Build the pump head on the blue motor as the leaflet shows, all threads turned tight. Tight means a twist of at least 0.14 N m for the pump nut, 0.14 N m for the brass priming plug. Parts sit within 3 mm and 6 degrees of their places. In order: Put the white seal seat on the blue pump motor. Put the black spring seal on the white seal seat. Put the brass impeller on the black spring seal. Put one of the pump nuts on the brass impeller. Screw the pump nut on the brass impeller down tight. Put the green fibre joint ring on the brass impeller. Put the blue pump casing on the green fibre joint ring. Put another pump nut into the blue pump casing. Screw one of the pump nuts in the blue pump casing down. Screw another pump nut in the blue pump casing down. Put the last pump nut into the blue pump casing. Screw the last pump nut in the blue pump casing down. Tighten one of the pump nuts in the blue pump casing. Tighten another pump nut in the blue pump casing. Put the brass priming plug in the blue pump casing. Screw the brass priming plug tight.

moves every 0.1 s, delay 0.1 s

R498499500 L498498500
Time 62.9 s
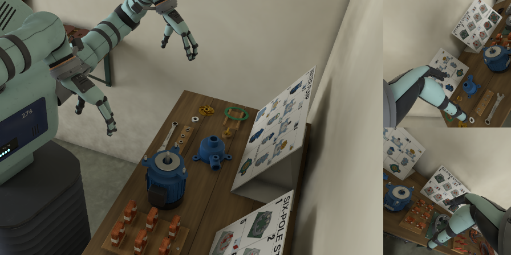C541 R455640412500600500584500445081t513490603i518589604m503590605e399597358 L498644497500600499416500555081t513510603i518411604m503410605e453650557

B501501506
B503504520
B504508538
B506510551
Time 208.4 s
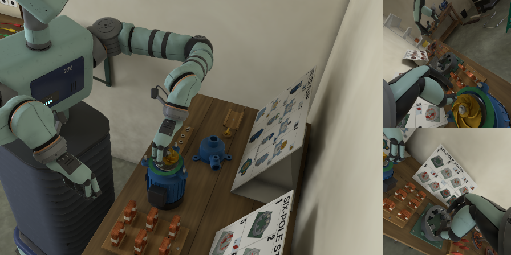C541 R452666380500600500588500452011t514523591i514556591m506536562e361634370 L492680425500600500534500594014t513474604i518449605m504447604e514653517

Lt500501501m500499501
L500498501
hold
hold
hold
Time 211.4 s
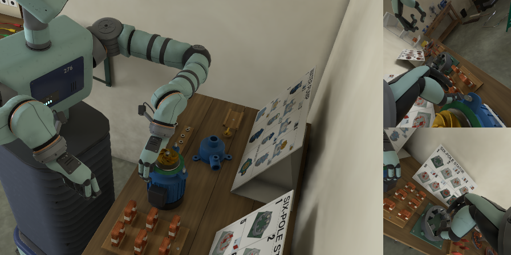C541 R452666380500600500588500452011t514523591i514556591m506536562e361634370 L483693421500600500534500594016t513475605i518446605m504446605e513659512

L495483499
L503476503
L519471511
L531471517
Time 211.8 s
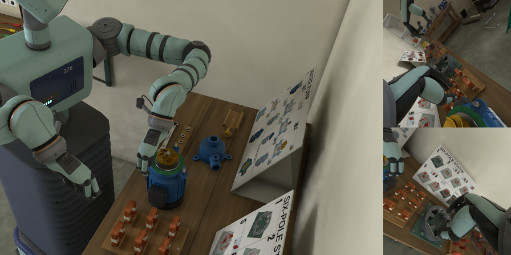C541 R452666380500600500588500452011t514523591i514556591m506536562e361634370 L485683422500600500534500594016t513475605i518446605m504446605e513654513

L524479514
L511490507
L504496503
L500498501
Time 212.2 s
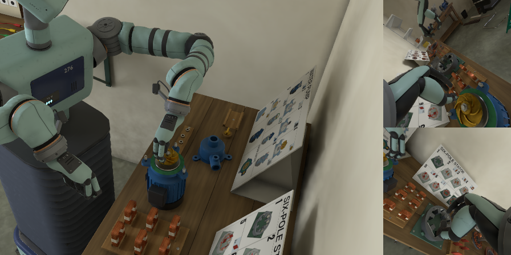C541 R452666381499600500588500452011t514523591i514556591m506536562e361634370 L492678426500600499534501594016t513475605i518446605m504446605e514651517

hold
hold
hold
L500495501
L500491502
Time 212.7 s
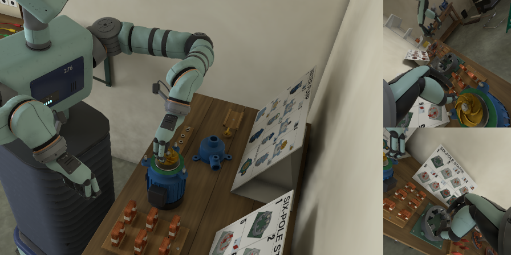C541 R452666380500600500588500452011t514523591i514556591m506536562e361634370 L492678426500600500534500594016t513475605i518446605m504446605e514651517

L501483504
L503476507
L507477514
L511481520500499500500
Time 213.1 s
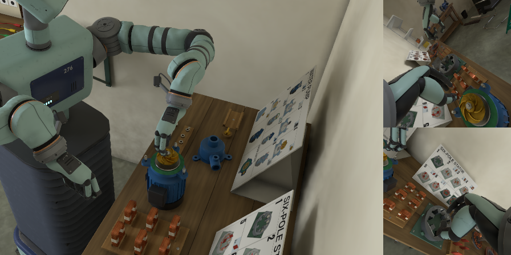C541 R452666380500600500588500452011t514523591i514556591m506536562e361634370 L494670428500600500534500594016t513475605i518446605m504446605e514646519

L514487523500492500500
L515492524500485500500
L515495525500482500500
L514497525501482500500
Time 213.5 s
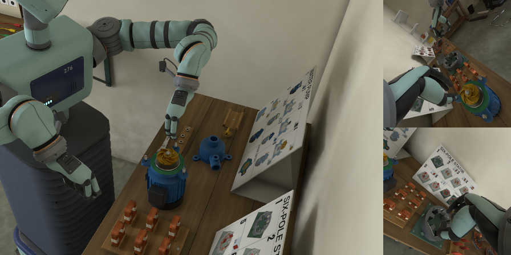C541 R452666380500600500588500452011t514523591i514556591m506536562e361634370 L500665437500600499519501598016t513475605i518446605m504446605e515643531

L514498525501482500500
L514498525500482500500
L515499525500481500500
L515499525500481500500
